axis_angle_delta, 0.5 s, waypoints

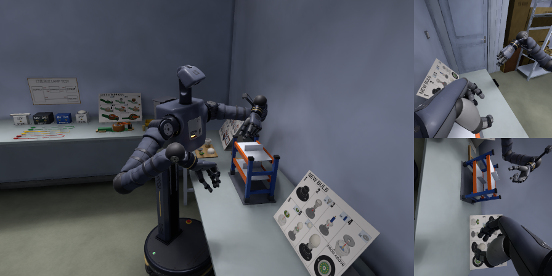R 468 -348 283, 58 1 -82, 3 100 3, 24, tips 15 28 124, 24 67 126, 6 66 126, -10 40 66, -21 39 60. L 408 23 375, -38 -42 -82, -70 71 -4, 26, tips 15 -18 124, 15 -75 125, 7 -43 74, -10 -41 66, -21 -39 60. Base. Camera 922 -1087 855, -51 77 -38, 83 56 3

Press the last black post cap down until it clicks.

right position: 0.0 0.0 0.0; gripper: 2.4; thumb: 0.0 0.0 0.0; index: 0.0 0.0 0.0; middle: 0.0 -0.1 0.0; little: 0.0 0.0 0.0
left position: -0.9 -0.1 0.9; rotation: -0.27 0.81 -0.52 0.2; thumb: 0.0 0.0 0.0; index: 0.0 0.0 0.0; middle: 0.0 0.0 0.0; ring: 0.0 0.0 -0.1; little: 0.0 0.0 0.0
base: 0.0 0.0 0.0
